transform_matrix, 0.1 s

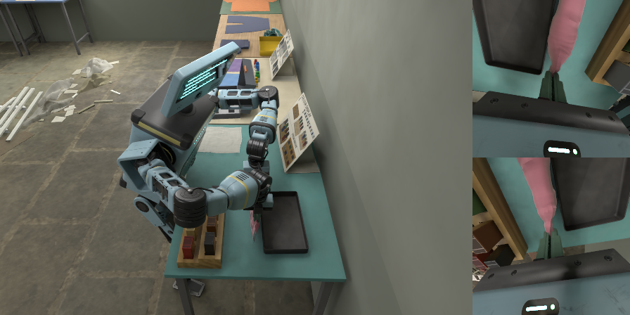R 454 -205 957, -2 -1 -100, 96 27 -3, 2. L 403 -16 957, 1 1 -100, -96 -29 -1, 2. Base. Camera 634 -1020 1975, -23 73 -64, 96 29 -2
right matrix: -0.272 0.962 -0.024 0.454 0.962 0.271 -0.014 -0.205 -0.007 -0.027 -1.000 0.957; gripper: 0.002
left matrix: 0.286 -0.958 0.007 0.403 -0.958 -0.286 0.010 -0.016 -0.007 -0.010 -1.000 0.957; gripper: 0.002
base: 0.000 0.000 0.000

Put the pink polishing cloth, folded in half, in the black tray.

right matrix: -0.272 0.962 -0.022 0.480 0.962 0.272 -0.019 -0.198 -0.012 -0.027 -1.000 0.935; gripper: 0.003
left matrix: 0.285 -0.958 0.010 0.428 -0.958 -0.285 0.004 -0.008 -0.001 -0.011 -1.000 0.935; gripper: 0.000
